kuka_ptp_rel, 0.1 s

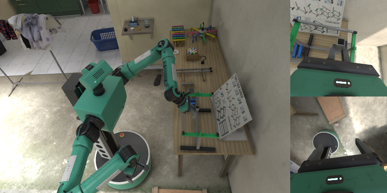R joints 110 77 -89 129 -74 103 -127, 405 -360 255, 0 0 -100, 0 -100 0, 110. L joints 123 23 -109 103 76 -78 93, 658 73 325, 66 13 -74, 20 -98 1, 19. Torso joints 581. Base. Camera 706 -694 1340, -29 60 -75, 94 31 -11

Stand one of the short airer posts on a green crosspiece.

R: PTP_REL {A1 0.06, A2 -0.07, A3 0.03, A4 0.00, A5 0.07, A6 0.05, A7 0.09}
L: PTP_REL {A1 -0.14, A2 -2.49, A3 -0.30, A4 -0.97, A5 -2.07, A6 -0.14, A7 1.92}
L: GRIP(0.0)
